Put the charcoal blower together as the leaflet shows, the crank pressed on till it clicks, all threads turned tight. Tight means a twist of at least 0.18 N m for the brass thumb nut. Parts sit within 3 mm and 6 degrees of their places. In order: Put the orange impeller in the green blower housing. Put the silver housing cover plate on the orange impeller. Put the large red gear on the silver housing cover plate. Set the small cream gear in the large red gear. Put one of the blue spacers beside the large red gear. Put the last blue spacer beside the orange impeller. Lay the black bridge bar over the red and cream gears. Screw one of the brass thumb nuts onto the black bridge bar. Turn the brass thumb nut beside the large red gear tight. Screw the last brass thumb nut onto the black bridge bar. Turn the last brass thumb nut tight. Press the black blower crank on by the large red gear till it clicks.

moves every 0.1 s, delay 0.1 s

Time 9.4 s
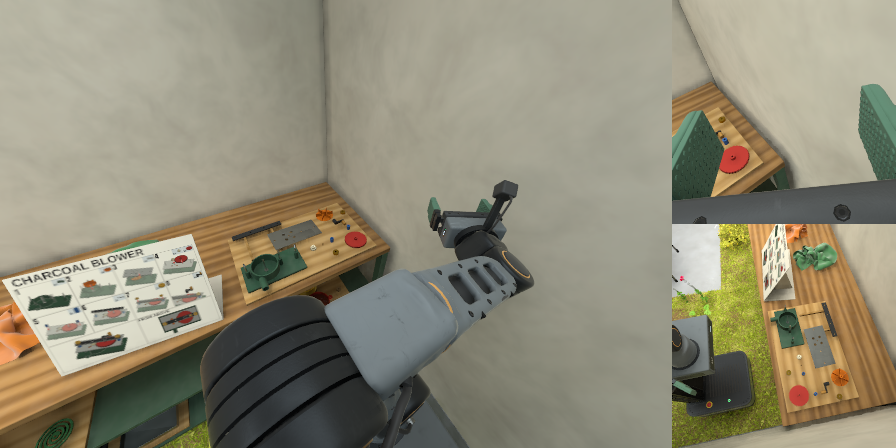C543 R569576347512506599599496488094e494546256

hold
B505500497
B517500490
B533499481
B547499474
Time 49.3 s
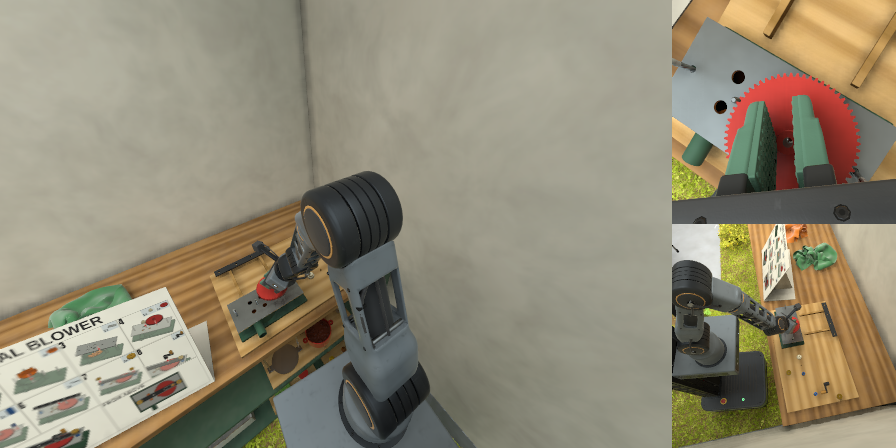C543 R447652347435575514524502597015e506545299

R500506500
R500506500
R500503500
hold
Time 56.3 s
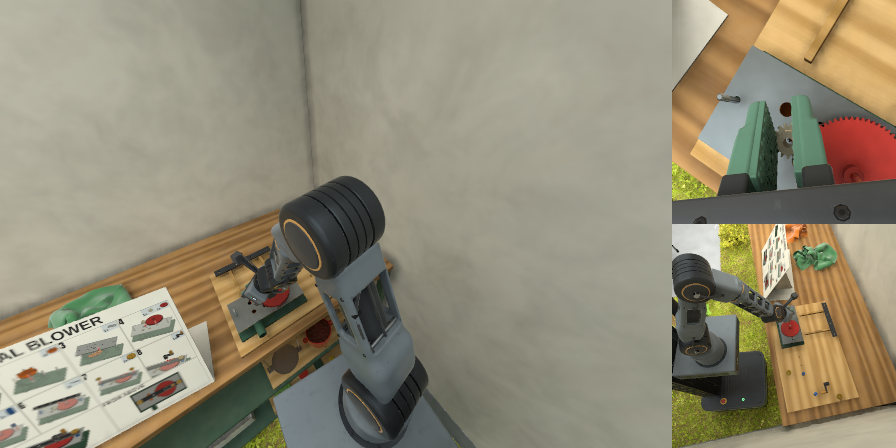C543 R435653338435574515524502597014e500545296

hold
hold
hold
R500502500
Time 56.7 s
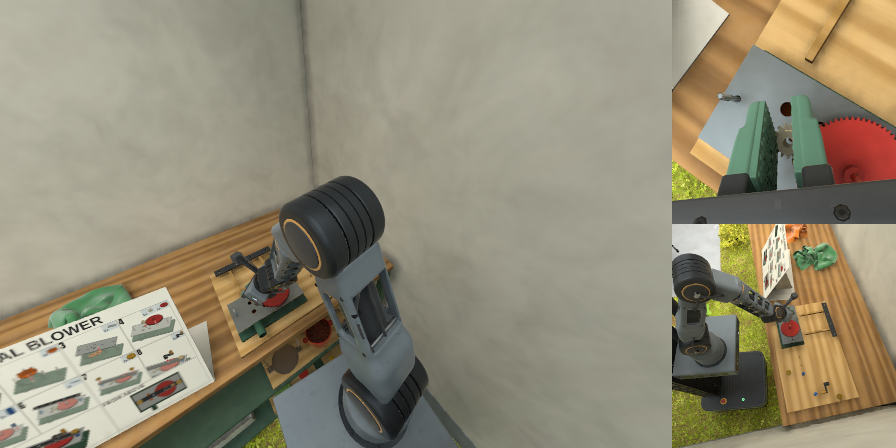C543 R435653338435574515524502597014e500545296

R500504500
R500506500
R500506500
R500506499
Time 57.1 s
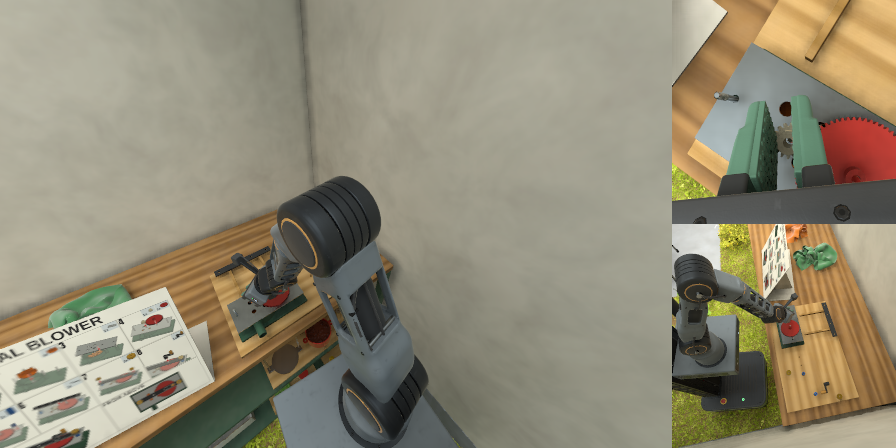C543 R435655338435574515524501597014e499546297

R500506499
R500505500
R500505500499500500500
hold
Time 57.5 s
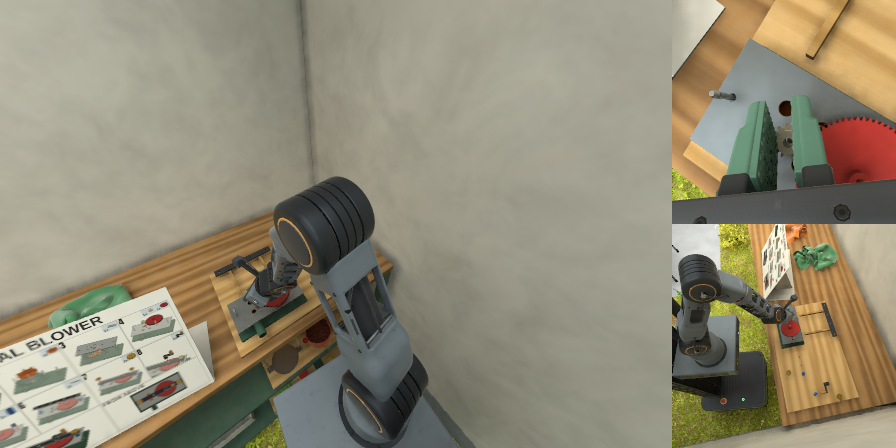C543 R434657338435574515524502597014e498547299

hold
R500500500
hold
R500501500
R500506500
R500510500
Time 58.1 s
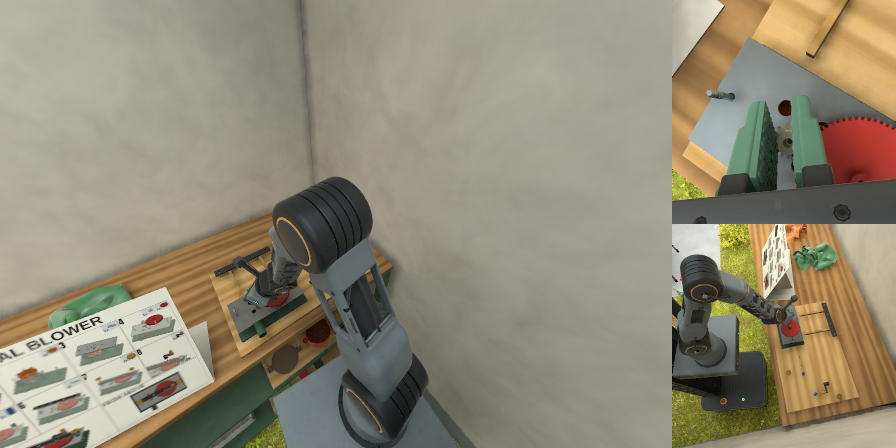C543 R435658338435575514524502597014e497547300

R500511500
R500508500500500500511
R500504500
hold
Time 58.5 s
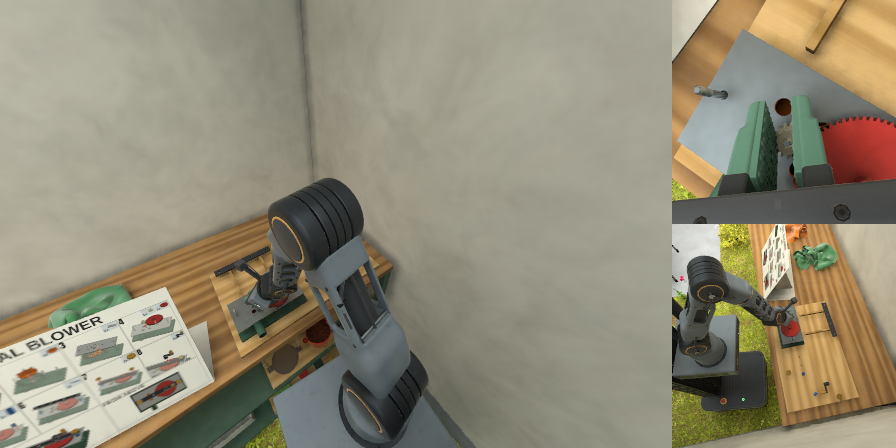C543 R435662338435575514524502597014e495549302

hold
hold
hold
hold
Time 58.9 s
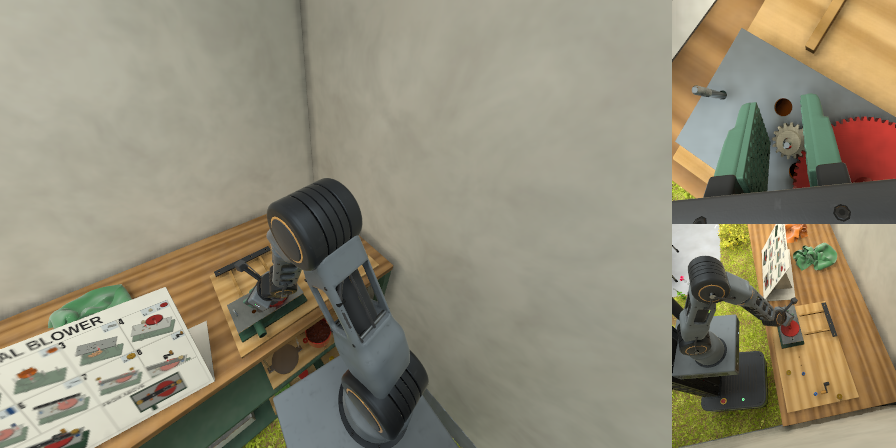C543 R434662338435575514524502597025e494550302

hold
R501486501
R505474505501501500500
R519474516501504500500
R534483528500506500500
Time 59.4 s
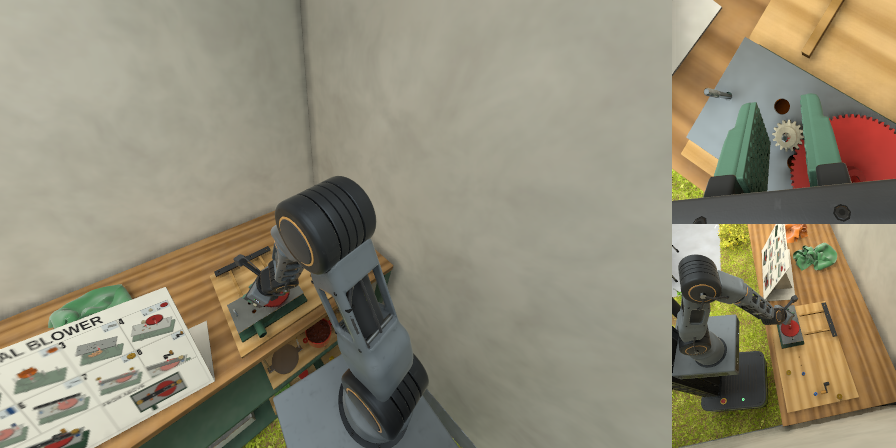C543 R436655339435574515525502597025e498547299

R542492536500507500500
R543498537500507500500
R543502537500507500500
R543505537501507500500
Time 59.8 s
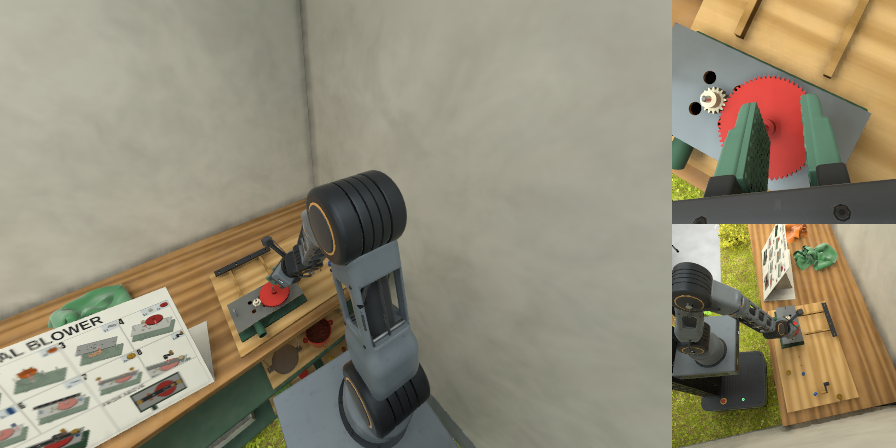C543 R453652354437574522534502594025e507545300

R543507537501508499500
R543508537501508499500
R543511537500507499500
R542513536500507500500
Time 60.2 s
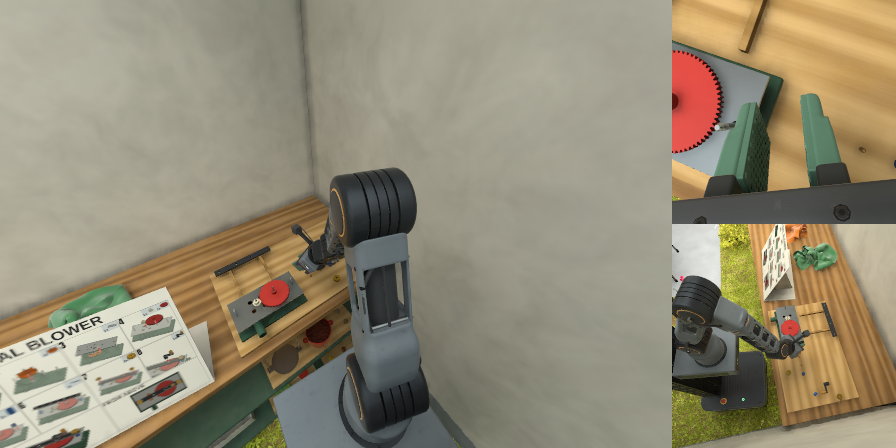C543 R472655370440574529544501590025e513547308

R541516535501508500500
R539518533501507499500
R530519526501506499500
R519518517
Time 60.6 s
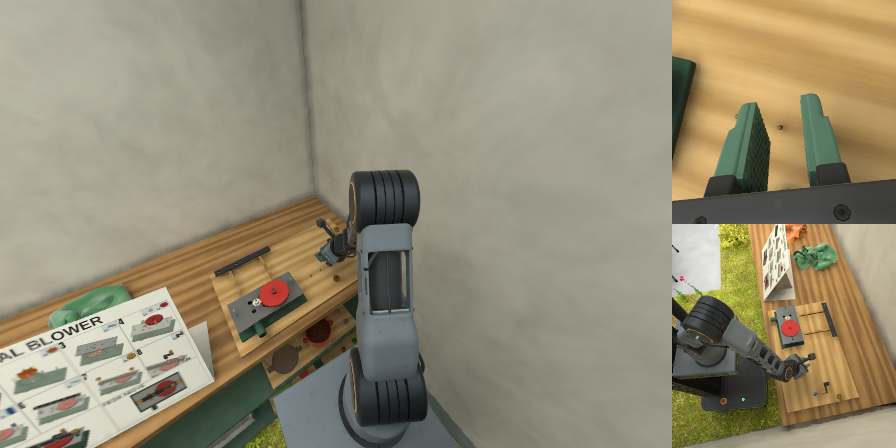C543 R489662384443574535553500585025e519553318

R508512507500502500500
hold
hold
hold
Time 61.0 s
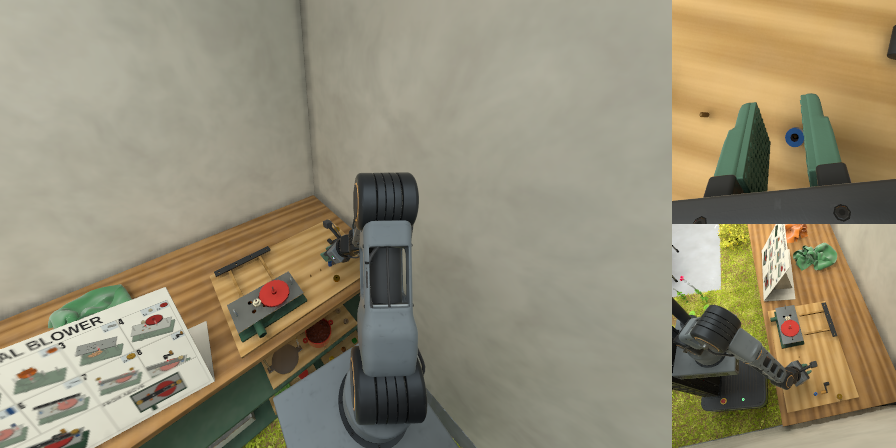C543 R492666387444574536555500584025e521557324

hold
R501508501
R501516502
R501519502500501499500
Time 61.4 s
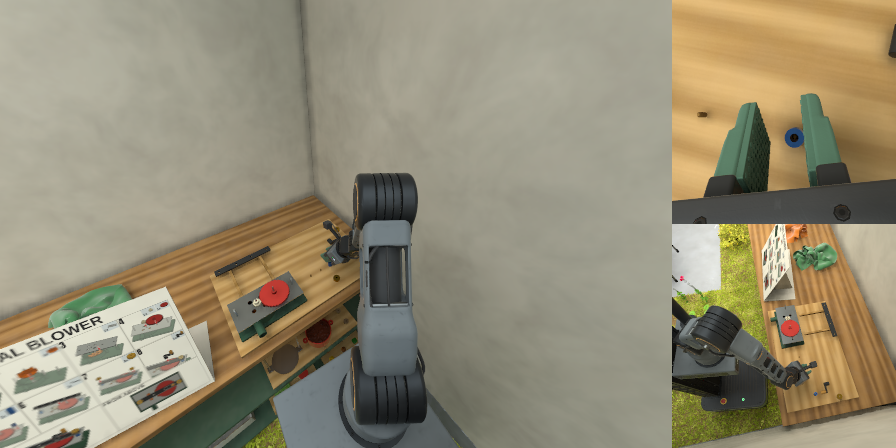C543 R492668387444574537555500584025e521557325

R501517500
R500514499
R500510500
R500505501
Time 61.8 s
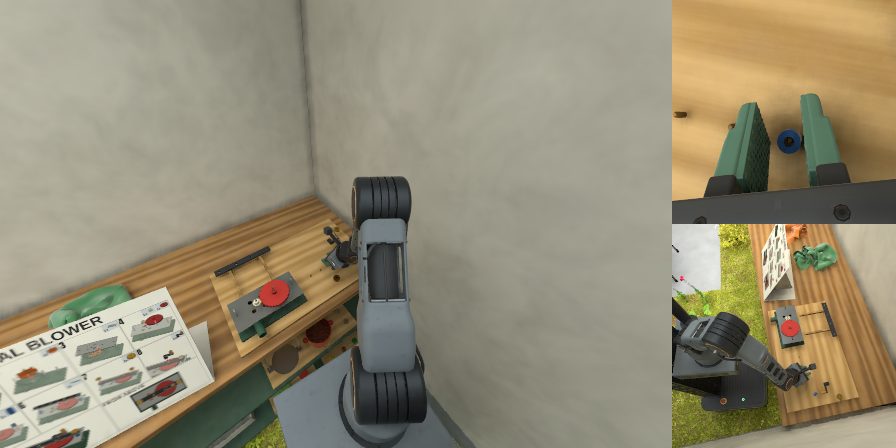C543 R492675387445575537556500583025e521562329

hold
R500500500
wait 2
R501498500500499500500
R501497499500499501475
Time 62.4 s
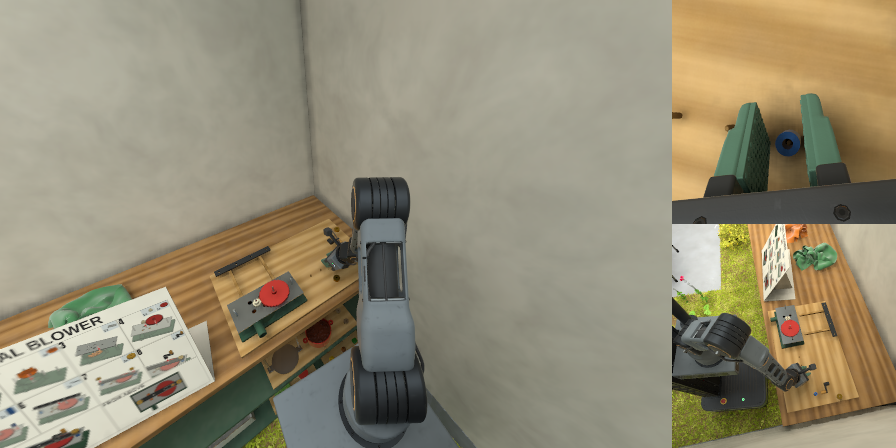C543 R492676387445575537556500583025e521563330

R501497500
hold
hold
hold
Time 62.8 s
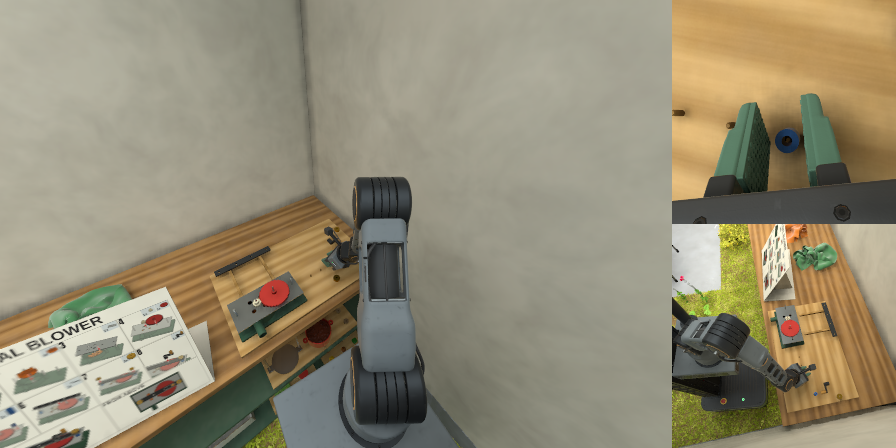C543 R493675387444574537555500583025e521562330

hold
hold
hold
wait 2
R500492500
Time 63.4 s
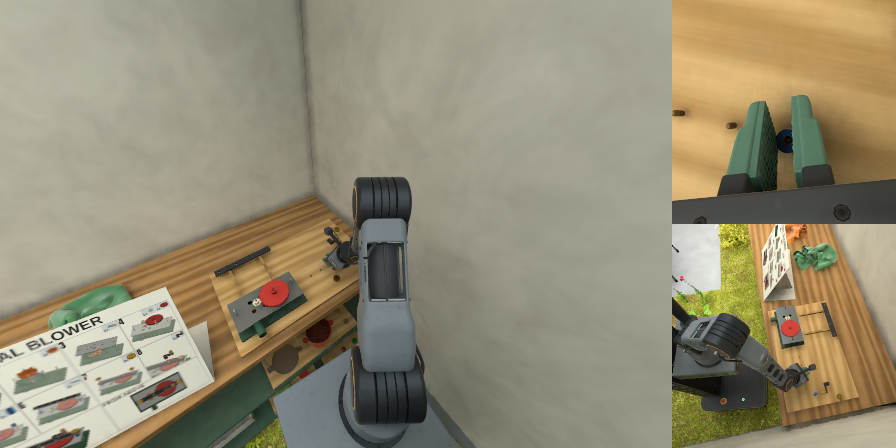C543 R493675387444574537555500584014e521562330

R499482499
R496471496500498500500
R491464492499497500500
R484462485499496500500
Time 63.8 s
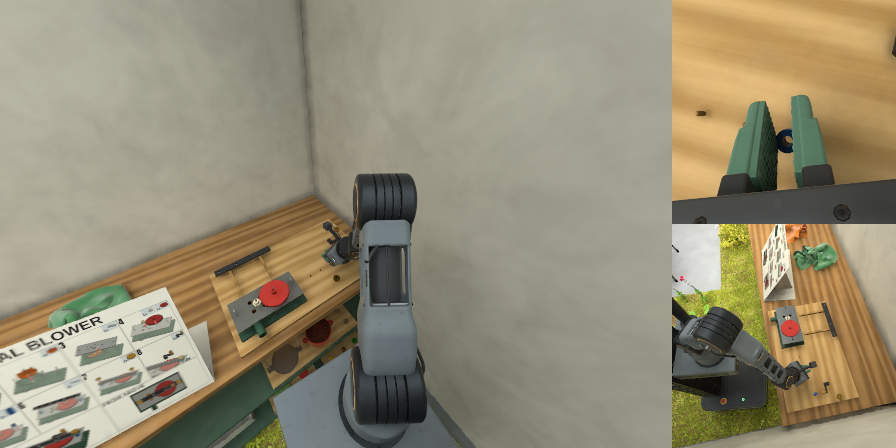C543 R492666386444574536554500584014e521558325

R476465478500495500500
R470472472500495501500
R467478470499495501500
R465484468499495501500
